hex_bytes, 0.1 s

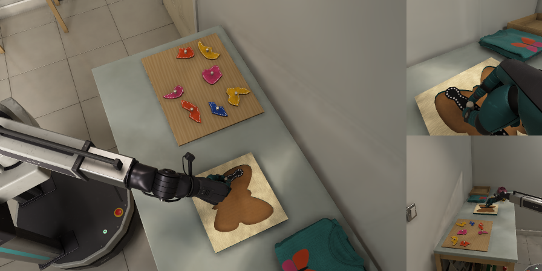R 38 965 329, 36 76 55, 84 -1 -54, 0, tips 16 37 122, 16 60 122, 7 34 79, -8 30 71, -17 31 63. Camera 1037, -3 89 45, 100 3 0

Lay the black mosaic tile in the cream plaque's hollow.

7928B87DB7B780986EFFF800800800800800800800800800800800800800800800
